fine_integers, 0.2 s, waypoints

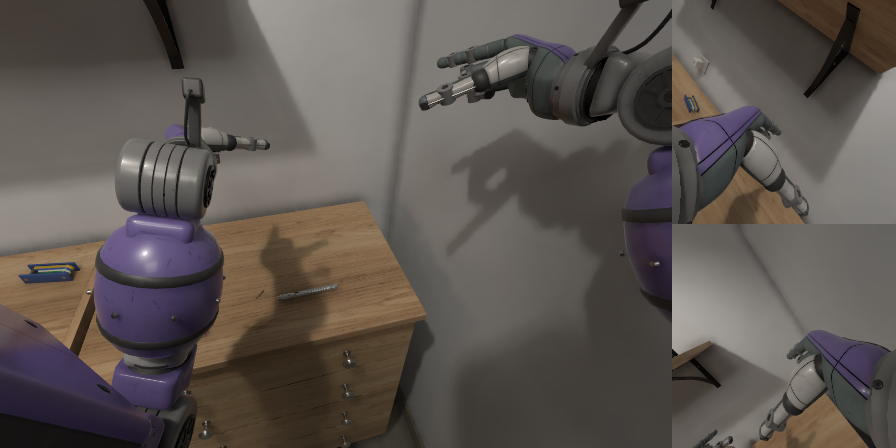R 548 145 467, -11 94 -34, 98 15 11, 72, tips 15 -12 123, 16 105 124, 6 44 75, -10 40 66. L 455 423 361, 94 5 -35, 8 -99 7, 72, tips 15 12 123, 16 -105 124, 6 -44 77, -10 -40 68. Camera 131 43 586, 66 39 -64, 51 -86 0
54837,14507,46674,-12785,-16151,-10281,7199,1510,-1231,12298,1555,10546,12382,590,4390,7467,-1017,4003,6605,45499,42308,36089,25621,1634,17876,7174,1512,1224,12300,1556,-10535,12386,594,-4366,7747,-1004,-3983,6803

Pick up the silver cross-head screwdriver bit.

54828,14513,46676,-12781,-16149,-10279,7192,1492,-1200,12307,1571,10563,12422,591,4389,7456,-1021,4018,6648,45712,42310,35659,25759,1534,17596,6622,1512,624,12400,1556,-9935,12486,593,-4380,7453,-1017,-4064,6586
